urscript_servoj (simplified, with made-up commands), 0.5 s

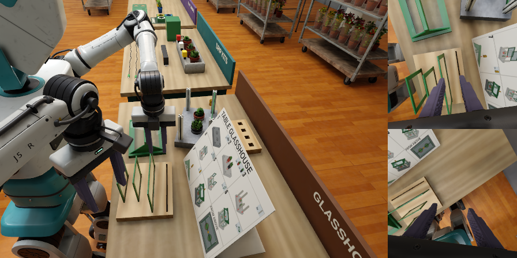R joints 146 53 -110 124 130 -94 101, 301 -209 302, 0 0 -100, -57 -82 0, 72. L joints 117 21 -106 107 -67 78 -7, 384 45 183, 0 0 -100, 100 5 0, 34. Torso joints 391. Base. Camera 476 -521 768, 4 75 -66, 100 -2 3
right: servoj([2.5410, 0.9231, -1.9263, 2.1724, 2.2764, -1.6382, 1.7699])
right: rq_move(111)
left: servoj([2.0496, 0.3599, -1.8499, 1.8701, -1.1675, 1.3594, -0.1169])
left: rq_move(187)
set_torso([0.391])
set_base([0.000, 0.000, 0.0000])

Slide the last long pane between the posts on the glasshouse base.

left: servoj([2.0227, 0.1651, -1.8498, 1.8111, -1.1714, 1.2931, 0.0145])
set_base([0.000, 0.000, -0.0003])
